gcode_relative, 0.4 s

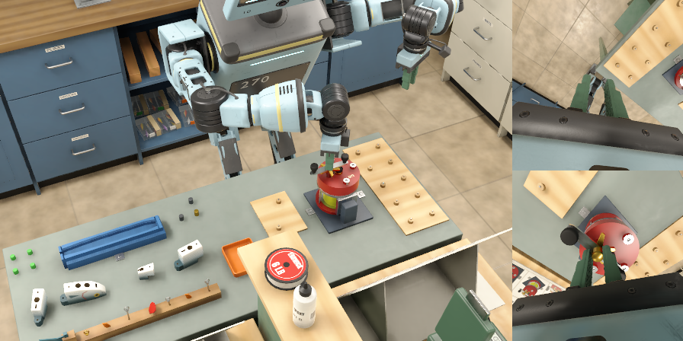R 528 -10 171, 0 0 -100, -84 55 0, 17. L 367 327 221, 0 0 -100, 47 -88 0, 23. Base. Camera 1630 -660 1424, -65 26 -71, 39 92 -2

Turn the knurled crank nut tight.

T1 G91 G1 X0.1 Y0.0 Z0.0 A0.1 B0.2 C-50.6 S0.0
